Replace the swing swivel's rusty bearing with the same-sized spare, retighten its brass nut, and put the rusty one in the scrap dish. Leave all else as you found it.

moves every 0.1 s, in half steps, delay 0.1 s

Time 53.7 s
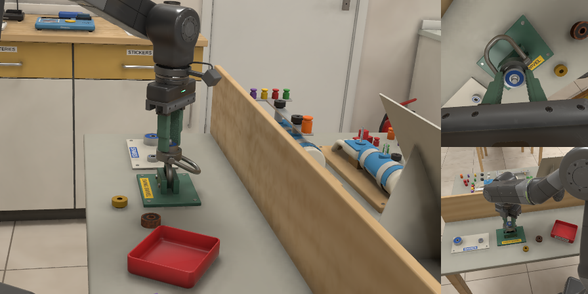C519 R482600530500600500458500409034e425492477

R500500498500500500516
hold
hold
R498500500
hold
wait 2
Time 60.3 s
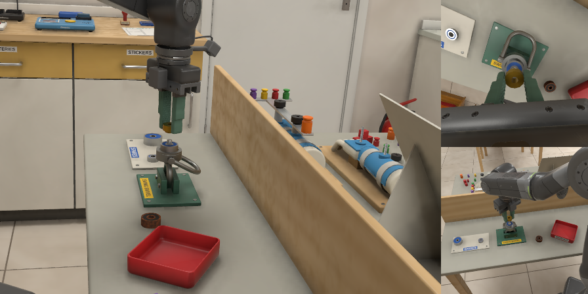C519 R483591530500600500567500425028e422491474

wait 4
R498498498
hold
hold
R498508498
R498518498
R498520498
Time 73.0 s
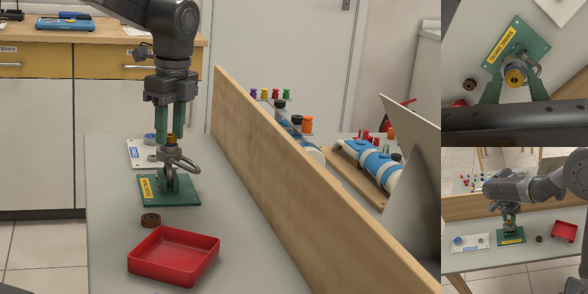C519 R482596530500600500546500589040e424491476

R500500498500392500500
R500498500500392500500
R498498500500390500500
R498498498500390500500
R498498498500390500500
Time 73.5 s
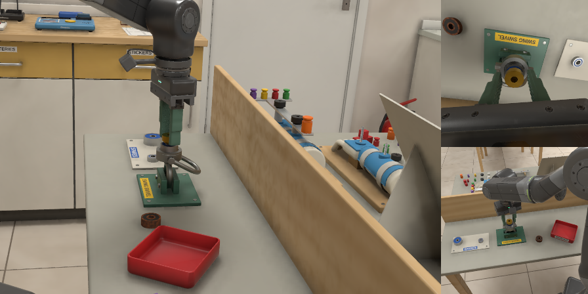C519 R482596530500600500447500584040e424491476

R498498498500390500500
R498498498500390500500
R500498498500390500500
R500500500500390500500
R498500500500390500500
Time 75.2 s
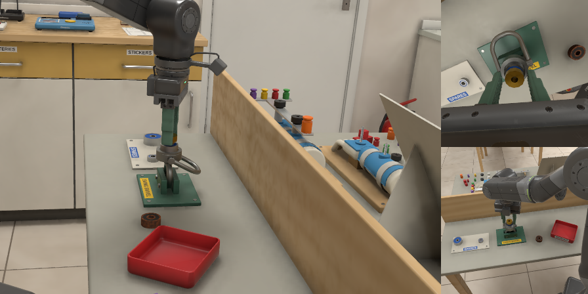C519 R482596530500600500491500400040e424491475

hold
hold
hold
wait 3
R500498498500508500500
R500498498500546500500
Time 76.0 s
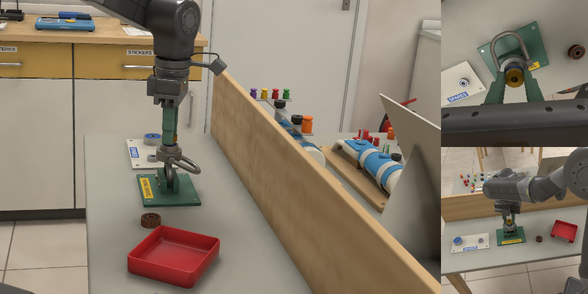C519 R482596530500600500490500401029e424491475

R500498500500588498500
R500498500500606500500
R500498498500610500500
R500498498500610500500
R500498498500610500500
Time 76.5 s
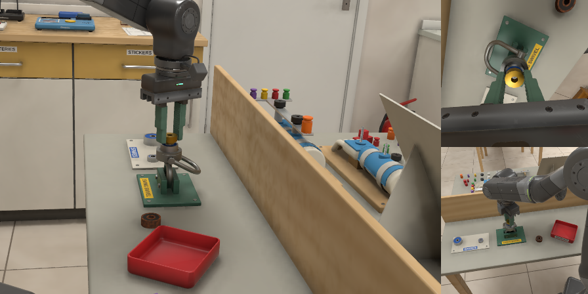C519 R482596530500600500418500443029e424491475

R498498498498610500500
R498498498500610500500
R498498498500610500500
R498498498500610500500
R498498498500610500500
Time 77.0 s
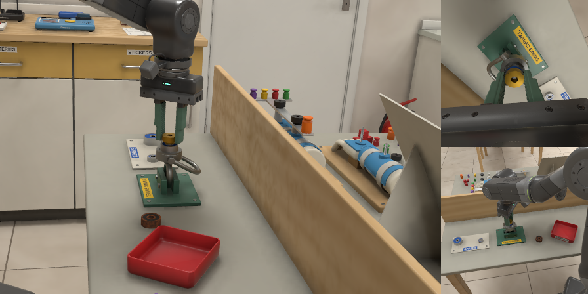C519 R482596530500600500409500542029e424491475

R498498498500610500500
R498498498500610500500
R498498498500610500500
R498498498500610500500
R498498498500610500500
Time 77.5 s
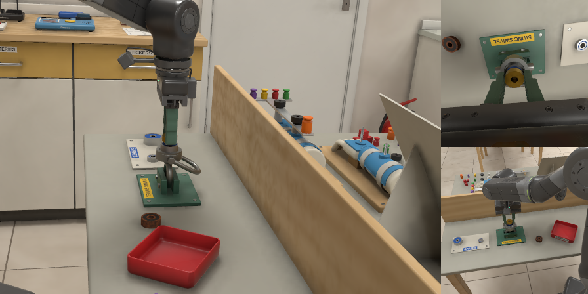C519 R483596530500600500491500600029e424491475

R498498498500610500500
R498498500500610500500
R498498500500610500500
R498498500500610500500
R498498500500610500500
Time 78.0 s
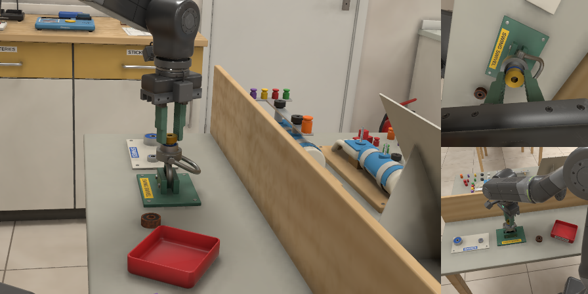C519 R482597530500600500582500558029e424491476

R498498500500610500500
R498498500500610500500
R498498500500602500511
R498498500500564500500
hold
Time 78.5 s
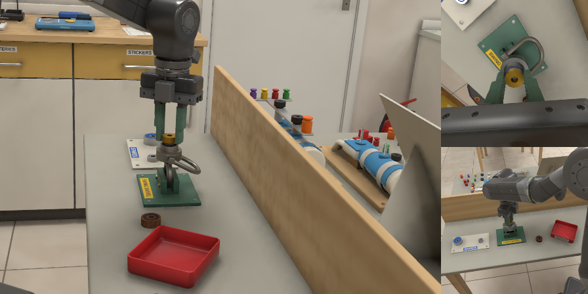C519 R482597530500600500594500465029e424491476

R498498500500504500500
hold
hold
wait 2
R500498498500452500500
R500498498500406500500
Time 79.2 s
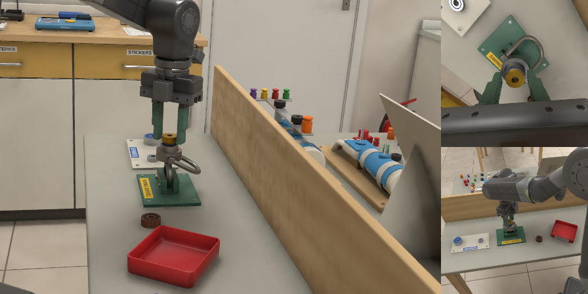C519 R482597530500600500592500460040e424491476

R500498498500392500500
R498500498500390500500
R498500498500390500500
R500498498500390500500
R500498498500390500500
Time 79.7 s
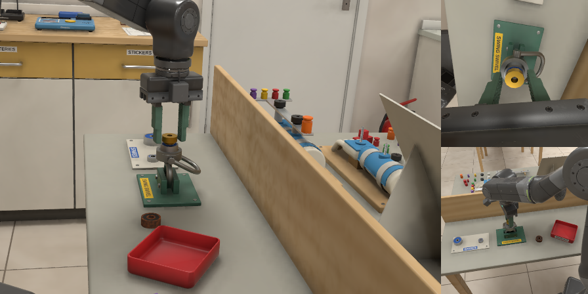C519 R482597530500600500584500554040e424491476

R498498500500390502500
R498498500500390502500
R500500498500390500500
R500500498500390500500
R498498498500390500500
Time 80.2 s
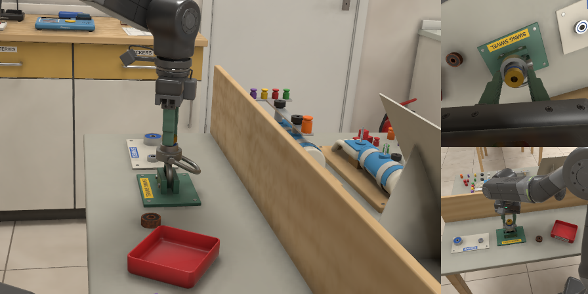C519 R483597530500600500495500600040e424492476

R498498498500392500500
R498498498500390500500
R500498500500390500500
R500498500500390500500
R500500498500390500500
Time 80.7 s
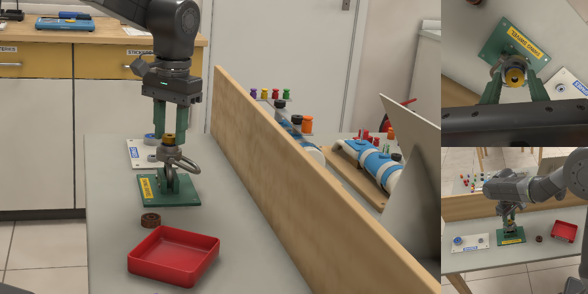C519 R483596530500600500411500546040e424491476

R498500498500390500500
R498498498500390500500
R498498498500390500500
R500498498500390500500
R500498500500390500500
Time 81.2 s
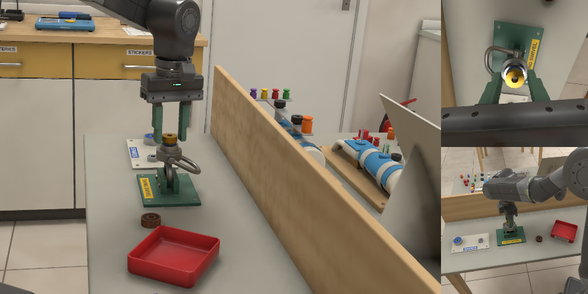C519 R483596530500600500416500446040e424491476

R498498500500390500500
R498500498500398500500
R500500498500438500500
R500498498500478500500
hold
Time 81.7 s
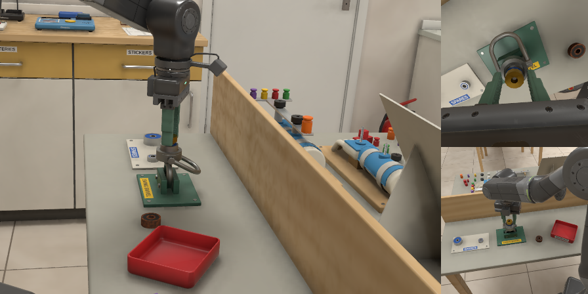C519 R483597530500600500489500401040e424492476

R498498498502500500460
hold
hold
hold
hold
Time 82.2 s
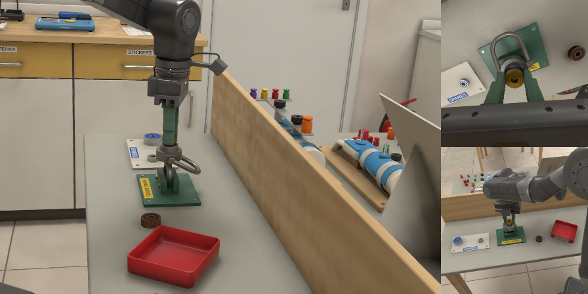C519 R483596530500600500491500400028e424491475

hold
R498500498500508500500
R498500498500548500500
R498500498500588500500
R498500498500606500500
R498500500500610500500
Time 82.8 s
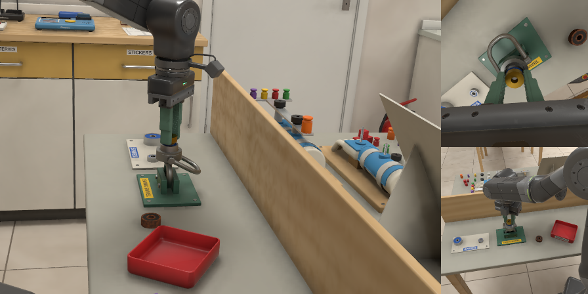C519 R483596530500600500457500410028e424491475

R500500500500610500500
R500500500500610500500
R500500500500610500500
R500500500500610500500
R500500500500610500500
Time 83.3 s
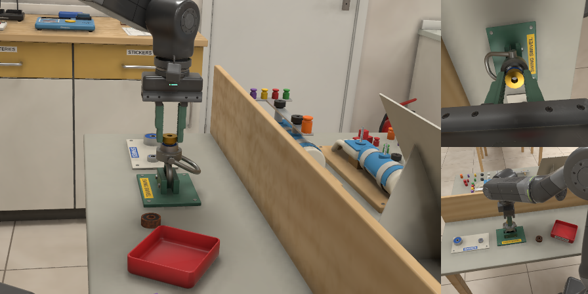C519 R482597530500600500400500491028e424491475

R500500500500610500500
R502500500500610500500
R502500500500610500500
R502500500500610500500
R502500500500610500500
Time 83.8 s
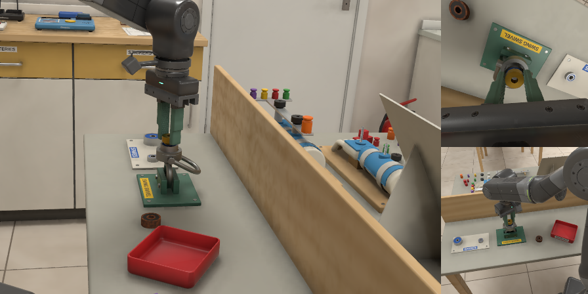C519 R482597530500600500443500582028e424491476

R502500500500610500500
R504500500500610498500
R504500498500610498500
R504500498500610498500
R504500498500610498500
